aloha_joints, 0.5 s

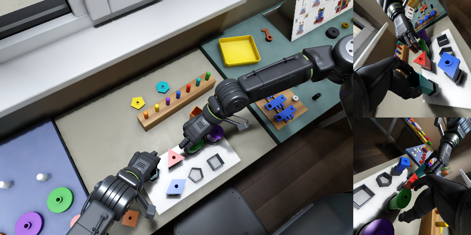R joints 91 37 -106 113 100 -40 -28, 412 -6 871, 2 2 -100, -8 100 2, 69, tips 13 -2 104, 20 80 105, 5 80 106, -8 34 55, -18 33 50. L joints 108 67 -124 131 81 -36 4, 405 160 887, 0 0 -100, -50 87 0, 37, tips 13 -14 104, 20 -64 105, 5 -64 105, -9 -36 47, -18 -35 43. Torso joints 666. Base. Camera 300 172 1535, 29 -24 -93, -54 -84 5
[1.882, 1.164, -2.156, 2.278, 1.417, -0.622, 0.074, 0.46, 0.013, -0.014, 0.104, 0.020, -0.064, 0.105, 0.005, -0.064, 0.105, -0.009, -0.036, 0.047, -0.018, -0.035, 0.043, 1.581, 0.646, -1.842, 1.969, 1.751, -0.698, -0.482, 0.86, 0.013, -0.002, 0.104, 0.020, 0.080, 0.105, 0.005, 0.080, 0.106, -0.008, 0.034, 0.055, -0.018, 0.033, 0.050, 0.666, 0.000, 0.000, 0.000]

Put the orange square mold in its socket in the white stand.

[1.895, 1.161, -2.169, 2.277, 1.421, -0.617, 0.072, 0.27, 0.014, -0.032, 0.100, 0.019, -0.055, 0.104, 0.005, -0.056, 0.103, -0.009, -0.036, 0.047, -0.018, -0.035, 0.043, 1.513, 0.657, -1.728, 1.613, 2.108, -1.032, -1.142, 0.63, 0.013, 0.006, 0.104, 0.020, 0.071, 0.105, 0.005, 0.072, 0.105, -0.008, 0.034, 0.054, -0.018, 0.033, 0.050, 0.666, 0.000, 0.000, 0.000]
